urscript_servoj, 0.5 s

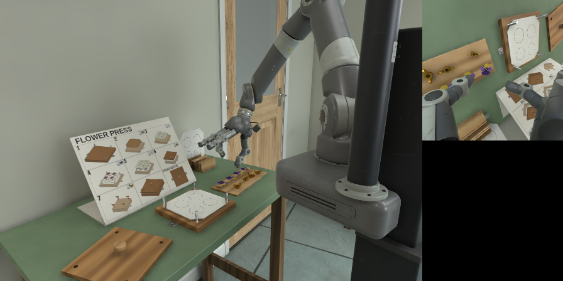R joints 41 32 33 117 3 52 -124, 506 26 919, -5 49 -87, 7 87 49, 62, tips 0 -51 175, 30 124 157, 0 35 162, -30 125 157. Torso joints 753. Base. Camera -293 671 1279, 79 -55 -27, -58 -81 -3
servoj([0.7213, 0.5664, 0.5728, 2.0486, 0.0461, 0.9118, -2.1721])
rq_move(151)
set_thumb([0.000, -0.051, 0.175])
set_index([0.030, 0.124, 0.157])
set_middle([0.000, 0.035, 0.162])
set_ring([-0.030, 0.125, 0.157])
set_torso([0.753])
set_base([0.000, 0.000, 0.0000])

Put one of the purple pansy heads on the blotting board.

servoj([0.5527, 0.5393, 0.4197, 2.0453, -0.0475, 0.7734, -1.9003])
rq_move(178)
set_thumb([0.000, -0.040, 0.165])
set_index([0.030, 0.124, 0.156])
set_middle([0.000, 0.032, 0.160])
set_ring([-0.030, 0.125, 0.156])
